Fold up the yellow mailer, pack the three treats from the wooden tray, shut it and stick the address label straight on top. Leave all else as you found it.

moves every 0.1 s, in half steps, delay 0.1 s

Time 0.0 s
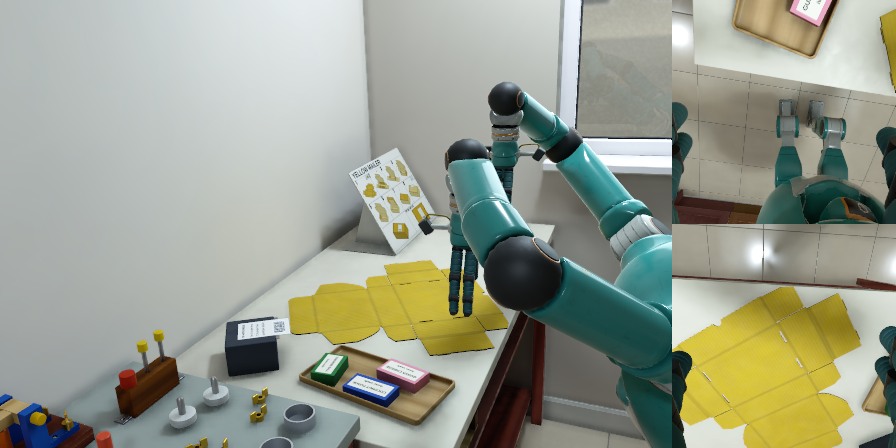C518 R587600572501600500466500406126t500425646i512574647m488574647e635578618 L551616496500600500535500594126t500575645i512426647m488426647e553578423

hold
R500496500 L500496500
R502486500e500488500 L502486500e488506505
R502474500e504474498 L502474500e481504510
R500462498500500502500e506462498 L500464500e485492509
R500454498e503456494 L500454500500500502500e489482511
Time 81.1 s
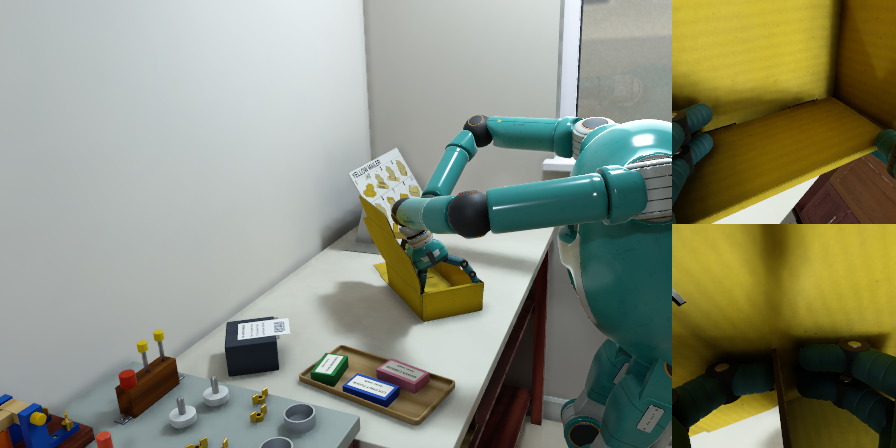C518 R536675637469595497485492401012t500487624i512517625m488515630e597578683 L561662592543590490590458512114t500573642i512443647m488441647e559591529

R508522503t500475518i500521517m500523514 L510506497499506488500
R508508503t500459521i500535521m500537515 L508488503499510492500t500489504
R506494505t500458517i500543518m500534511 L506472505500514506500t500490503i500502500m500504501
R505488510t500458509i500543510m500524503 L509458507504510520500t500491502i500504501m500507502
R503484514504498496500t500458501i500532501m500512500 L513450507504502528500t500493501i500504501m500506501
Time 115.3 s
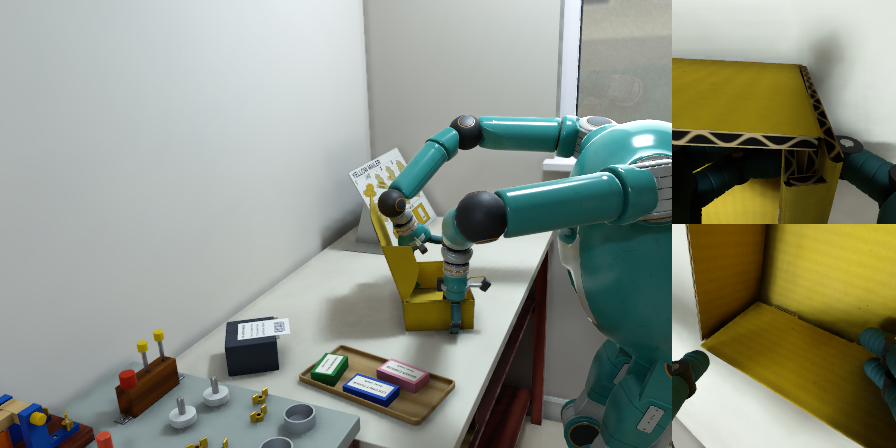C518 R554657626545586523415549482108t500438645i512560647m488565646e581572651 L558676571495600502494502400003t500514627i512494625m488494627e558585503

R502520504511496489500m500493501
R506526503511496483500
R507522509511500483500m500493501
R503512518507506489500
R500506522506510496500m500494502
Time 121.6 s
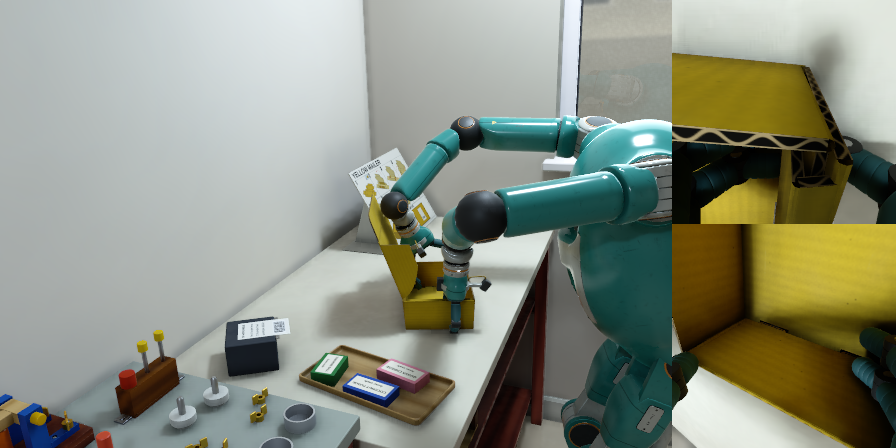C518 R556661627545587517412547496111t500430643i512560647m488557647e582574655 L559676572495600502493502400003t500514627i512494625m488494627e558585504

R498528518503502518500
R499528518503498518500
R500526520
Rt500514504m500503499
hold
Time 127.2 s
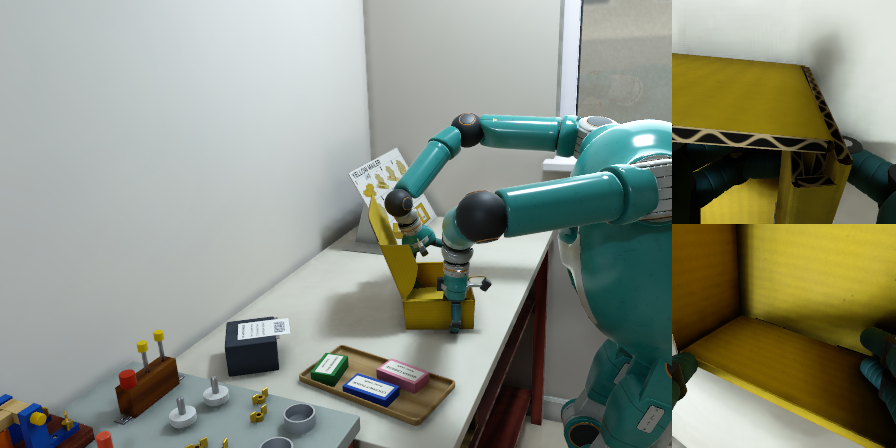C518 R556661628541590518410542494114t500431643i512560647m488563646e583572657 L559676572495600502493502400003t500514627i512494625m488494627e558585504

hold
Rt500539503m500502499
R493534511t500540503
R497522508503500516500m500501499e505486510
R502506506505490508500t500539503m500500499e502480500
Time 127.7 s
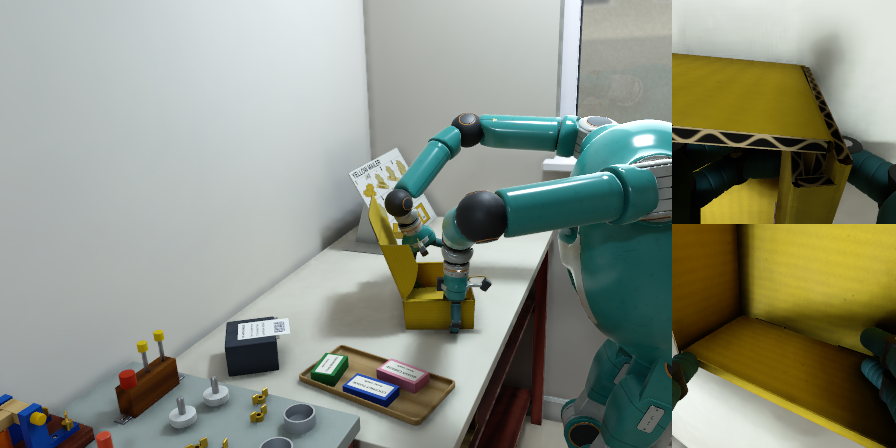C518 R556660628541589518410543494113t500432644i512560647m488564646e583572657 L559676572495600502493502400003t500514627i512494625m488494627e558585504

R504492502504486506500m500498500
R504480498501488508500t500531501m500497501
R504466496495498516500t500523500m500497501
R508454495490508523500t500512499
R512450495485516531500t500489500m500498501
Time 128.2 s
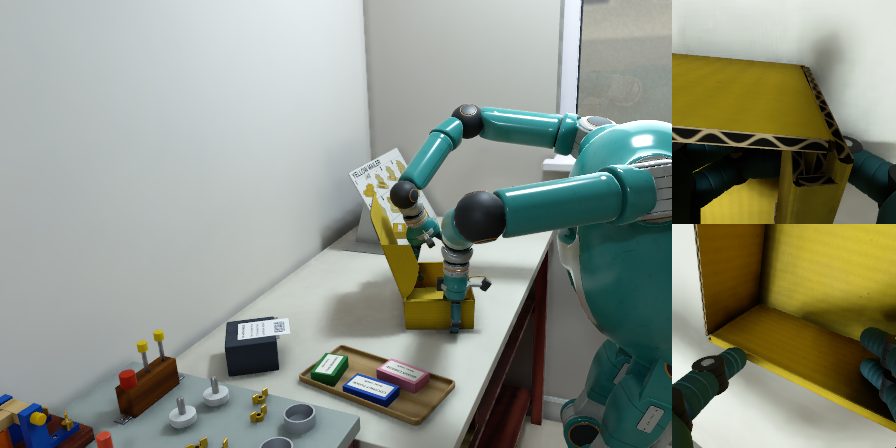C518 R558653628537591520409540487078t500466647i512560647m488562646e584566658 L559676572495600502493502400003t500514627i512494625m488494627e558585503

R513456493479520538500t500475500e554438572 L505534490
R512466497477524538500t500475499e560450573
R509476507477526534500t500483498e564466575 L505536490
R499482534476524528500e569482577
R494490567480520522500t500496499
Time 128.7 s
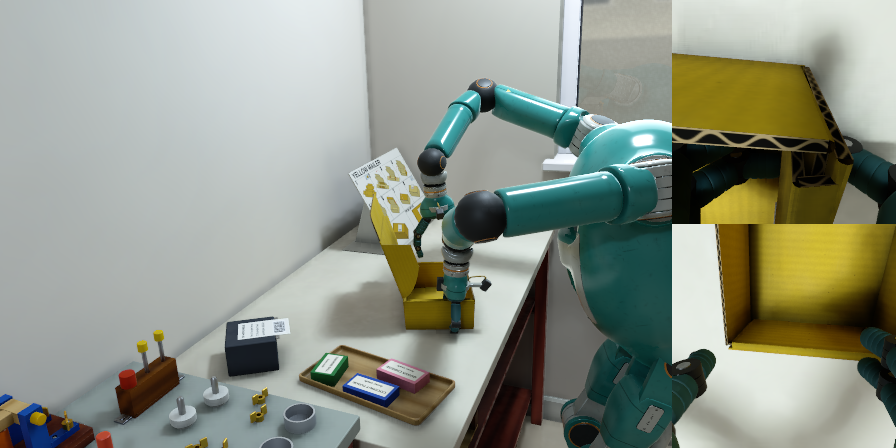C518 R561643628507600497400507502103t500441646i512560647m488561647e598552677 L559676572495600502493502400003t500514627i512494625m488494627e558585504

R487494589485516515500
R486498597489514509500
R485500586490510505500
R488502567494508500500
R491504539
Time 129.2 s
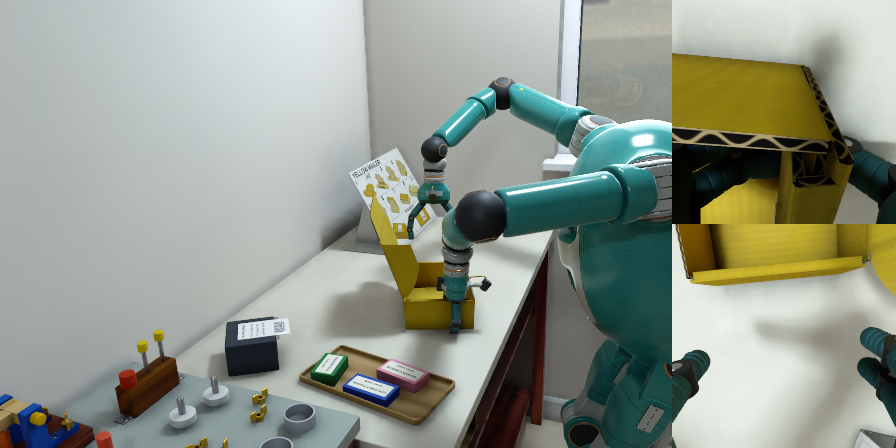C518 R558641649495599484401497515105t500438646i512560647m488561647e617553695 L559676572495600502493502400003t500514627i512494625m488494627e558585503

R495504514
R496504502500500500500
hold
hold
R479502512494502497500e494502497
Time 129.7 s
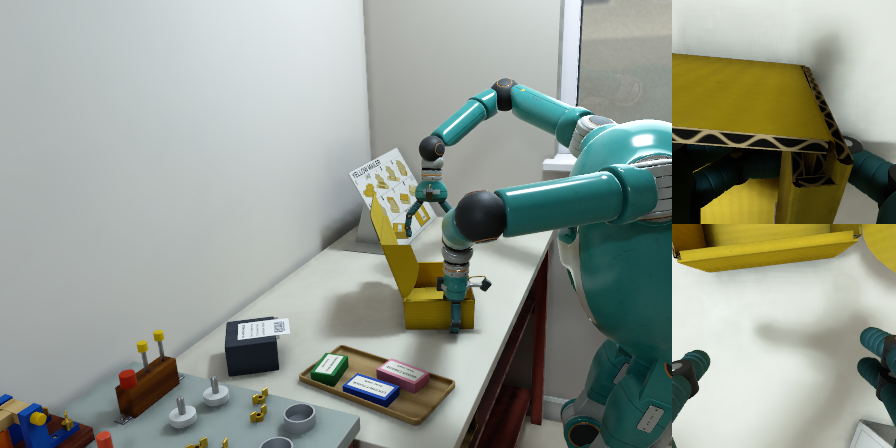C518 R557641653494599484401497517105t500438646i512560647m488561647e619555697 L559676572495600502493502400003t500514627i512494625m488494627e558585504

R456500528486504495500
R433502520481498494500
R421510495479490492500
R443514461486490495500
R481518437
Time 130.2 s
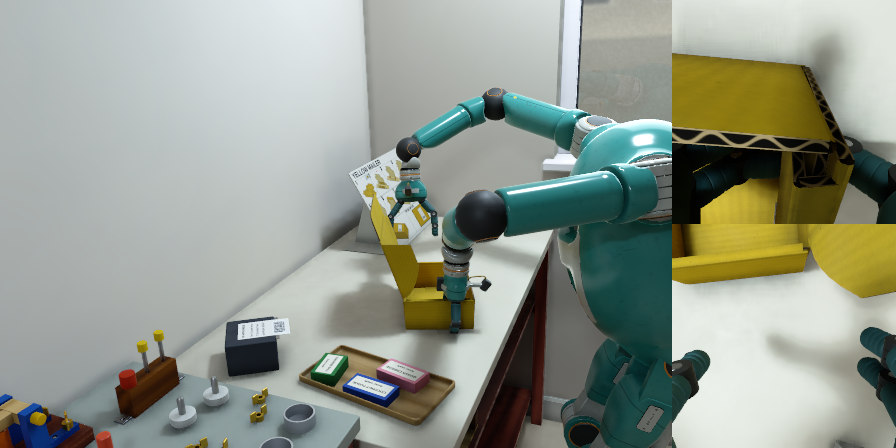C518 R543642654500595470401504514105t500438646i512560647m488561647e612560694 L559676572495600502493502400003t500514627i512494625m488494627e558584504

R518508450500500506500e504484500 Li500508500m500509498
R543498480503502512500
R554494494503504514500 L505534490
R553496488505506516500
R548500474507506517500
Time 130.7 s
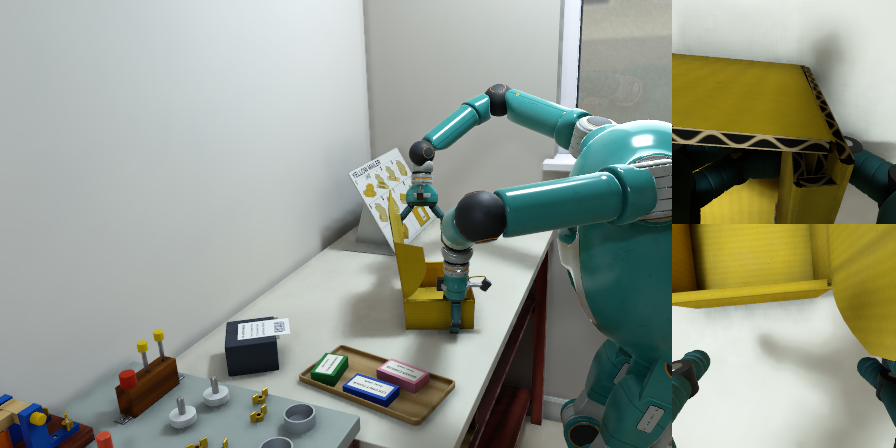C518 R551642646492595471401496515106t500438646i512561647m488561647e614558695 L559676572495600502493502400003t500514627i512494625m488494627e558585503

R541500460512504519500i500499500
R528498448513504517500e495466482
R511496441515504515500
R491498439519502512500i500498500
R475500442519500510500i500498500
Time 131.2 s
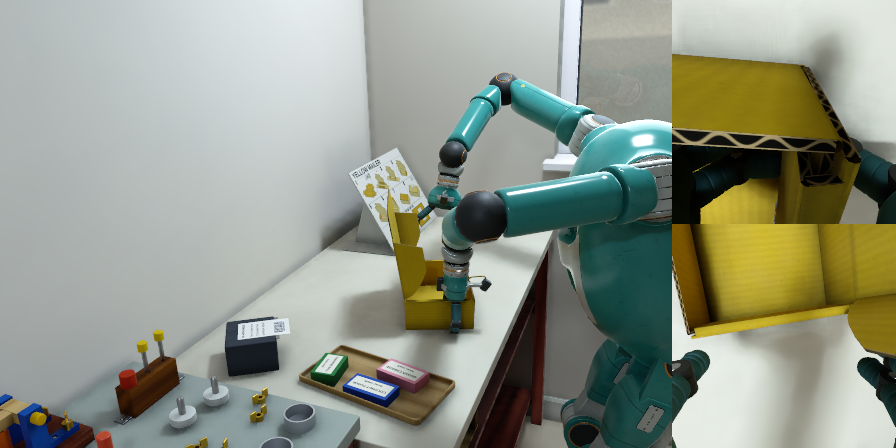C518 R559642635476596483404479519106t500438646i512562646m488561647e618550694 L559676572495600502493502400003t500514627i512494625m488494627e558585503

R467502445519500506500i500498500
R463502447518500504500
R462506449518498501500e438492427
R464508449516498499500i500502500e444494426
R464512455512498499500
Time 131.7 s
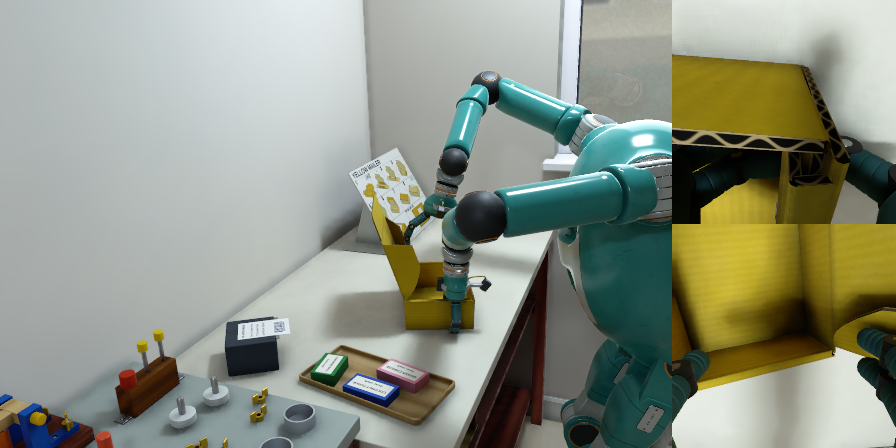C518 R551642622472596500405472515104t500438646i512558647m488561647e602547678 L559676572495600502494502400003t500514627i512494625m488494627e558585503

R465516465508500497500i500503500
R466518481504500498500i500504500
R467520491
R476516496i500502500
Ri500499500m500502500
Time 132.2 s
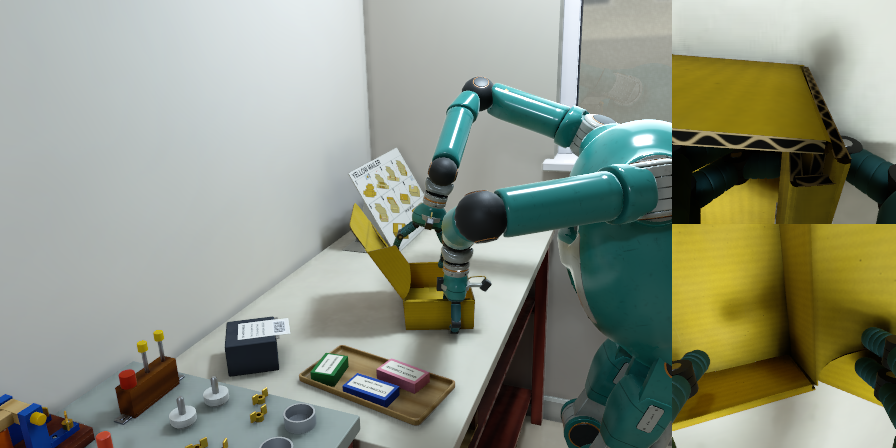C518 R543646616472596505405472513105t500438646i512561647m488559647e593549667 L559676572495600502494501400003t500514627i512494625m488494627e558585504

Ri500499500m500503500
R498506498
R518502495500498496500
R545498490499496492500m500504499
R563494489499496488500e513482509
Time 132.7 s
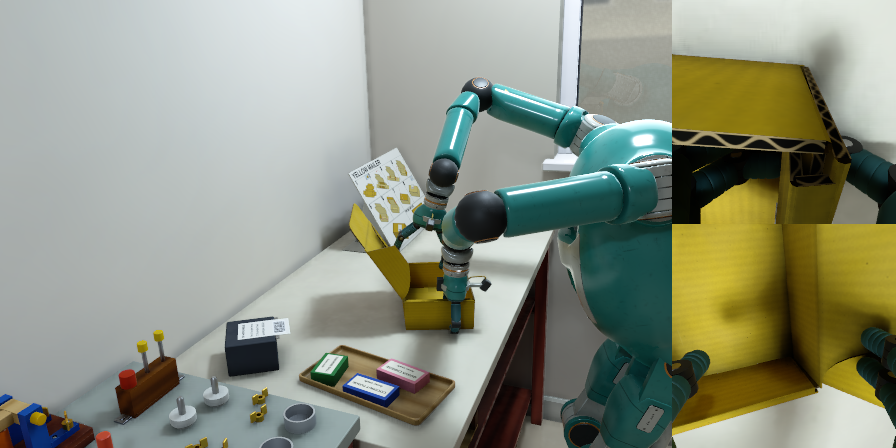C518 R545646615473596504405473513106t500438646i512561647m488560647e593550667 L559676572495600502494502400003t500514627i512494625m488494627e558585503

R569492488499496488500e515478511
R565492489499496488500e513482509
R559494491499496490500m500499500e511488507
R540496495500498494500e508490505
hold
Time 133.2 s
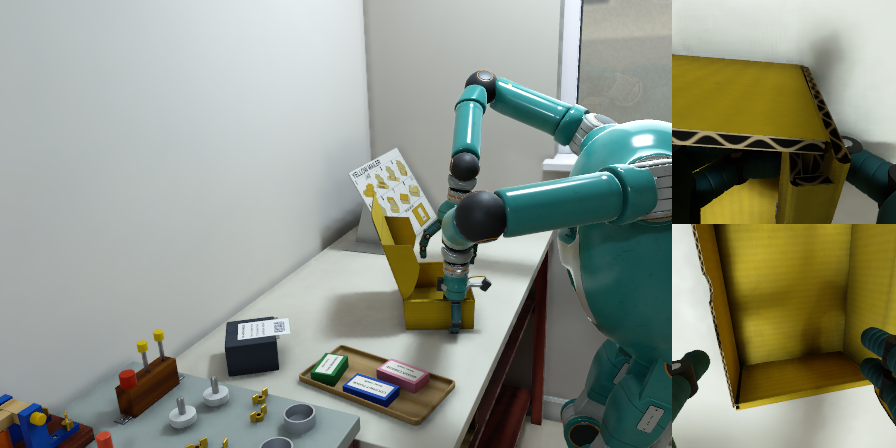C518 R563644612482598503402481510107t500438646i512561647m488562646e596545669 L559676572495600502494502400003t500514627i512494625m488494627e558585503

R500502498
R498502498500500498500
hold
R496502500
R496500500t500502500i500498500m500496501
